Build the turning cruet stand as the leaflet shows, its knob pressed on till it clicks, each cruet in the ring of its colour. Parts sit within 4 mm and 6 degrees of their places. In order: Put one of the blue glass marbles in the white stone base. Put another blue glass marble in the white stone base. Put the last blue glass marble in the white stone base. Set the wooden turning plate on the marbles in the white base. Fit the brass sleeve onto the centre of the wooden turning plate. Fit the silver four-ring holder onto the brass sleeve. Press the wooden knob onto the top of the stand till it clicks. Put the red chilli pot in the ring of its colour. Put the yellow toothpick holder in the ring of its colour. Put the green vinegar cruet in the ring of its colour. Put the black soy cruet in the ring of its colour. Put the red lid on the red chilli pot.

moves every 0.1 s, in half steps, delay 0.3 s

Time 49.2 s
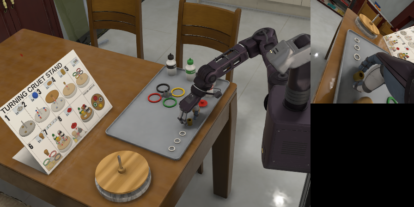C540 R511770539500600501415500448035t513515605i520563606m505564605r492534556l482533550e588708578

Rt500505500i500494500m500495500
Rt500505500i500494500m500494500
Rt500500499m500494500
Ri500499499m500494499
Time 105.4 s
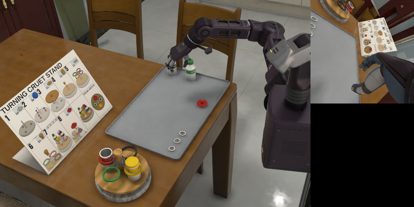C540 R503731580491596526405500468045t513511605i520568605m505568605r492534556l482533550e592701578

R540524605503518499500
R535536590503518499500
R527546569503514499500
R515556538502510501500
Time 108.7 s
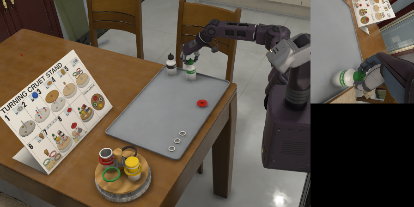C540 R516750615497596528401500488024t512518605i520556606m505554606r492534556l482533550e599706577

R494458486l500500498
R479442460500496500500i499493498m500496498r500500498l500500498
R465436430500492500500t501512497i499492498m500495498r500500498l500500498
R455442408500490500500t501514497r500500498l500500498
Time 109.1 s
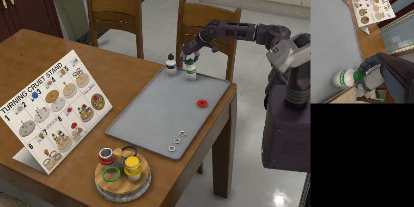C540 R516749615497596528401500488022t513520604i520555606m505554605r492534553l483533548e599706577

R452454399500492500500i499491497m500494498r500500498
R449464394500492500500r500500498l500501498
R448468392498490499500t501514496r500500498
R448470392498490499500i499492498r500501498
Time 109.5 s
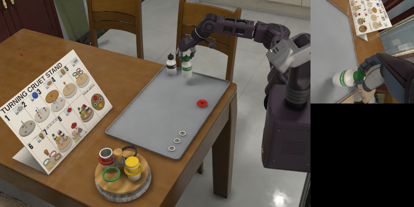C540 R510738603495596528401500484021t513520604i520555606m505554605r492534551l482533546e598704577

R447470393500490500500
R447470393500490500500e440472498
R447470393500490500500e437466495
R449468394500490500500r499501499l500501499e434460490
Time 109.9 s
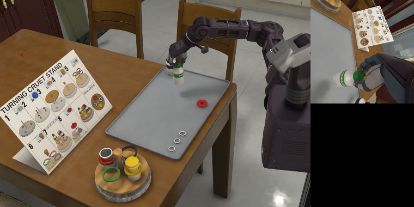C540 R500732582494596527402500478021t513520604i520555605m506554605r492534548l482534544e590701578

R449468394500490500500
R449470394500492500500
R448470392500490500500
R448470392497490501500
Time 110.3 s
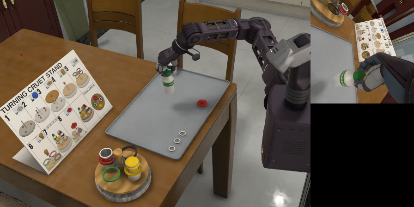C540 R489726561493596527404500472021t513521604i521555606m506554605r492535548l482535543e577694577

R449468394497490501500
R449468394500490500500e420462454
R449470394500490500500e422458446
R449470394499492502500t502514497i498491498r500501500
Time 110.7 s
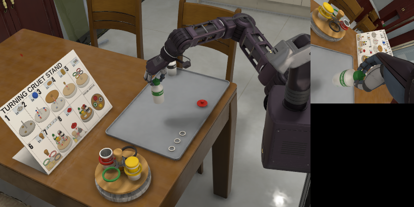C540 R479720541491596526406501466021t513521604i521555606m506554605r491535547l482535543e561687572

R447468393499492502500
R449468394500490500500
R449470394500490500500
R451470395499490502500
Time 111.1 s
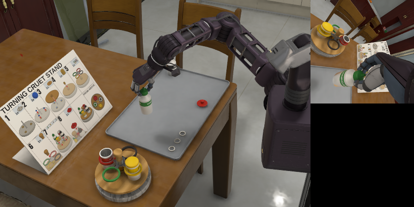C540 R468714520490596525408501460021t513521604i520555606m506554605r491535547l482535543e545679561

R450470392499490502500e443478413
R452470393499490502500e448480406
R451468395499492502500e451486401
R451470395499492502500e454494393
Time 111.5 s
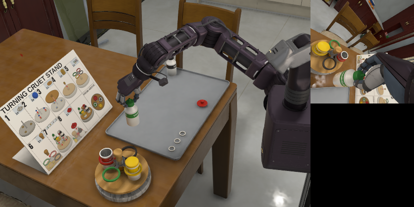C540 R458709499488596524411501454021t513520605i520555606m506554605r491536547l482535543e530675546

R453476397499490502500e459500391
R459504410500490500500e469512406
R468536429501492503500
R478572451501492503500
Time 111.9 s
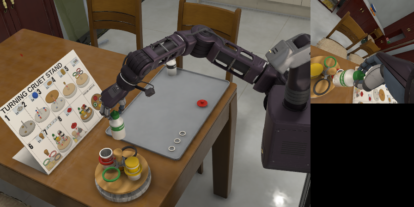C540 R447703478487596523414501449021t513520605i520555606m506554605r491536547l482535543e520672526

R488594471499492502500
R496590486
R502568494500496500500
R503536497500496500500
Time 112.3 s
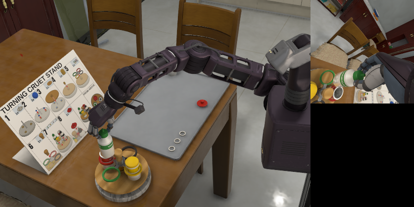C540 R440709463485596523417501443021t513520605i520555606m506554605r491536547l482535543e514677511

hold
hold
hold
hold
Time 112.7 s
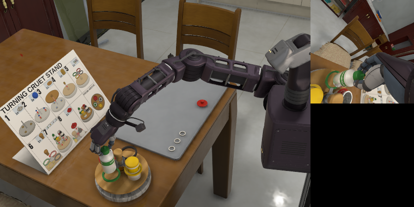C540 R439724461484596522420501441021t514520605i520555606m506554605r491536547l482535543e512684513

hold
R504498501
hold
hold
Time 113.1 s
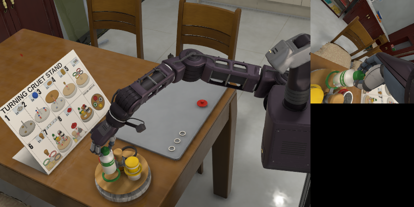C540 R439724461484596522420500440021t514520605i520555606m506554605r491536547l482535543e512685513

Rt500514496i499491497m499495498
hold
hold
R503510497
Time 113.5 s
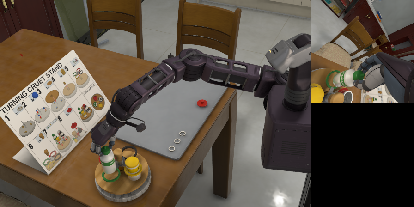C540 R439724462484596522420500440021t514520605i520555606m506554605r491536547l482535543e512684513

R503524497498500499500e501506504
R503530499
R501526498497500501500
R501526498497500501500
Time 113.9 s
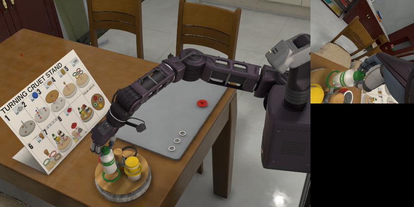C540 R439724461484596522420500440021t512521604i520555606m505554605r491536547l482535543e512685513

R503532499
R503536499
R503538499
R501530498
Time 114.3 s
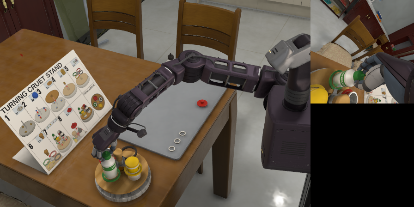C540 R439730461484597520420499440021t512521604i520555606m505554605r491536547l482535543e512687514

R503518499
R503508499t502514496i498491497
R503502499
hold
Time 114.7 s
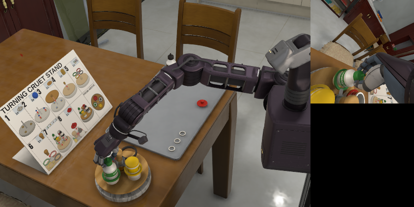C540 R439738461484597520420499440021t512521604i520555606m505554605r491536547l482535543e511691515

hold
Rt501511498i499493498m500497499
R503498499t500504500i500497500m500499500
Rt500499500i500501500m500501500
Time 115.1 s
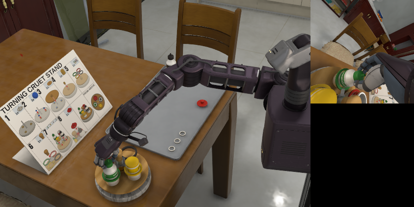C540 R439739461484597520420499440021t513521604i520555606m505554605r491536547l482535543e511692515

Rt500497500i500503500m500503500
Rt500495499i500505499m500505499
Rt500494500i500508500m500508500r500500501l500498502
Rt500497500i500506500r500498505l500499502
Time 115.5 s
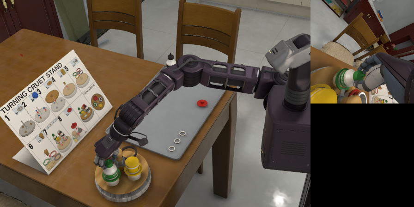C540 R439739461484597520420499440023t513519605i520556606m505555605r491536547l482535543e511692515

Rt500499500r500499504l500498505
R501496498t500501500l500499503
R503478499m501501500r500498503l501498503
R505458506500502500500t500496500i500504500m501505500r500498503l501499502
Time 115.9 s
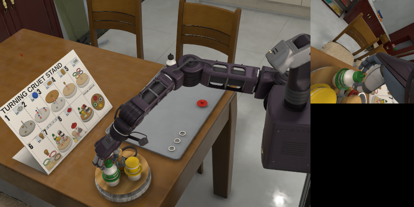C540 R439739461484597520420499440036t513514604i520563606m505562605r491535549l482534544e511692515

R511442531498508499500t500496500l501500501
R521440561496516499500r500500501l500501501e522458551
R531454589496522499500r500501501e533460575
R536470606496524501500l500500501e541472590
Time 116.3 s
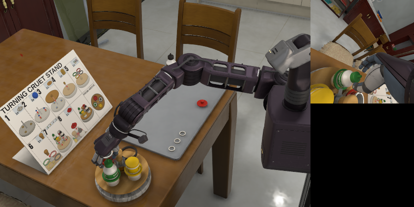C540 R440735462484597520420499441038t513514604i520565606m505565605r491533553l482532548e511690516

R539484615494526500500e547484597
R539492615494526498500
R540500613496526499500
R540504613496526499500
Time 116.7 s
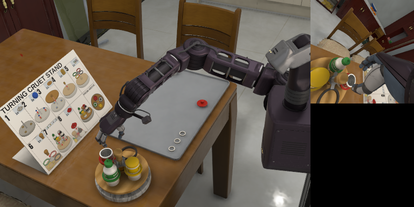C540 R445726478487597519412497452045t513511604i520568606m506568605r492533555l482533549e517683529

R540504613496524499500
R540504613496524499500e564506570
R539504615496526499500e568506565
R538502613494526498500e567510559
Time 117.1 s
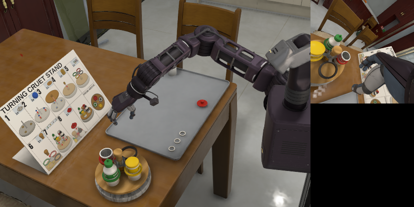C540 R452726501490598517405496468045t513510604i520568606m506568605r492534555l482532550e528683547

R539504615494526498500e569516555
R540504613496526501500e569516549
R540504613496526501500e567516542
R538502613496524499500
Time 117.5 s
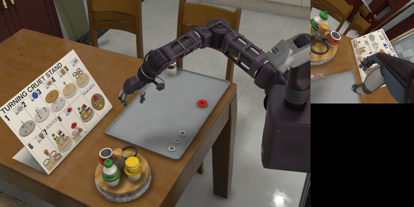C540 R460727524493599515401496486045t513510604i520568606m506568605r492534555l482532550e541685561

R539504615496524499500
R538504613496524499500
R540504613496526499500
R539504615496526499500
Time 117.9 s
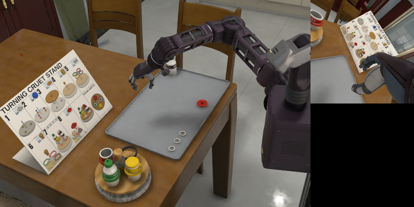C540 R468728547496599512400495503045t513510604i520568606m506568605r492534555l482532550e555688570

R539506615496526501500e548512515
R539506615496526501500
R538506613496526501500
R537510614496526499500
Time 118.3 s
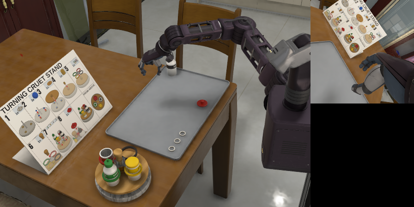C540 R476729571498600509402496520045t513510604i520568606m506568605r492534555l482532550e566692574

R537512614496526499500
R539516615496526499500
R539520611496524501500
R537528608496524501500
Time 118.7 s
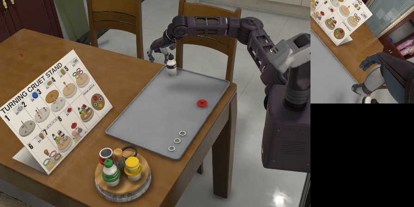C540 R484730594499600505407497538045t513510604i520568606m506568605r492534555l482532550e572695576

R533538596496524501500e482506497
R525548579498522499500
R515554547500514500500
R507558519500508500500
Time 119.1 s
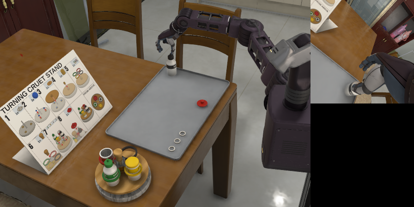C540 R491735617500600501415499553045t513510604i520568606m506568605r492534555l482532550e572697577

R502548501
R501534496
R501516496
hold
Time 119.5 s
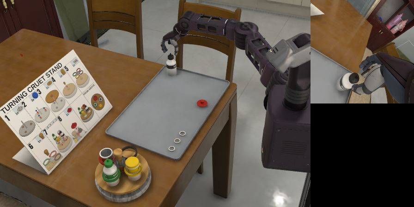C540 R495746628500600499421501562045t513510604i520568606m506568605r492534555l482532550e569700576

hold
hold
hold
hold
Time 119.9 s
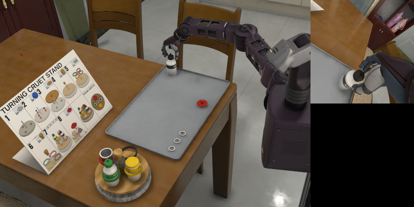C540 R495750628500600499422500562045t513510604i520568606m506568605r492534555l482532550e569702576

R499498496
hold
hold
R501498496
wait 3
R501500498t500505500i500495500m500495500
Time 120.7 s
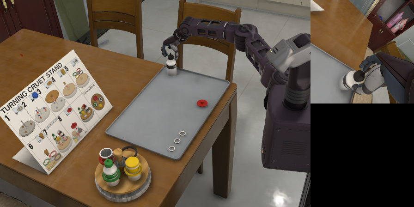C540 R495750627500600499422500562045t513510604i520568606m506568605r492534555l482532550e569702576

hold
Rt500505500i500495500m500495500
Rt500504500i500494500m500495500
Rt500504500i500494500m500495500
Rt500504500i500494500m500495500
Rt500504500i500494500m500495500
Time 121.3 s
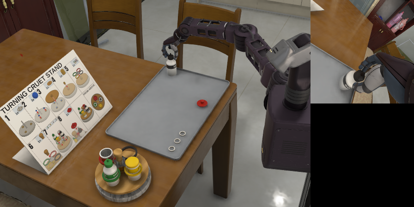C540 R495751628500600499422500562035t513515604i520563606m506563605r492534555l482532550e569702576

Rt500504500i500494500m500495500
Rt500499500i500499500m500495500
Rt500503499i499497499m500499499
Rt501509498i499495498m500498498r500500499
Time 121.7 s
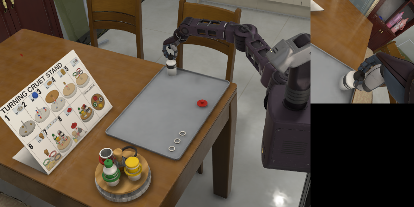C540 R495751628500600499422500562025t513519605i520556606m506557605r492534555l482532550e569702576

Rt501514497i499493498m499496498r500500497l501500498
R501496496
R500480494i499493498
R498460487500498500500i499492498m500495498r500500498l501500498
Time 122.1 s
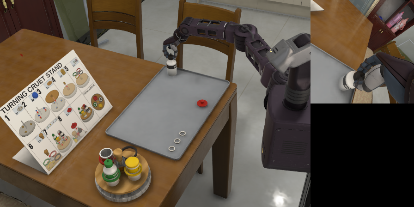C540 R495751628500600499422500562022t513520604i520554606m506555605r492534555l482532550e569702576

R490444459500492500500t501512497r500500498
R480438429500486500500
R475446406500480500500t502514496m500495498r500500498l500500498
R472456395500478500500r500500498e516482501
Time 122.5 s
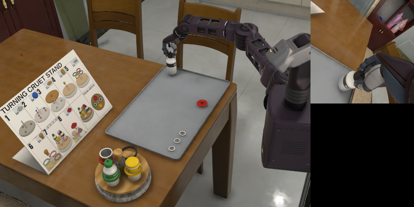C540 R494746626500600499421501561021t512520604i520554606m505555605r492534552l483533547e569701576

R471464390500478500500r500500498
R470468388500480500500t502513497i498491497r500501498l500501499
R469474385500480500500
R468476387500480500500
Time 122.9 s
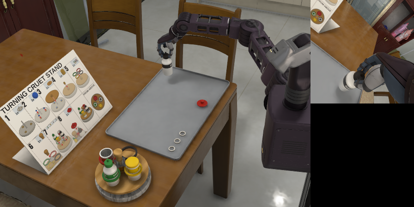C540 R489736608500600500414500550021t512521604i521554606m505555605r492533549l482533545e573697577

R467476385498478499500
R469476385498478499500i499492498r500501499l500501499e471480491
R469478385498478499500e464480489
R468478387500480500500e462478486
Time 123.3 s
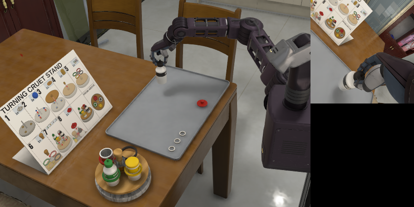C540 R483732586500600501408500538021t513520604i520554606m505555605r492534548l482534544e572695576

R469478385500478500500e457476482
R469476385500478500500t501514497r499501500l500501500
R469476385500478500500
R468476387499480502500
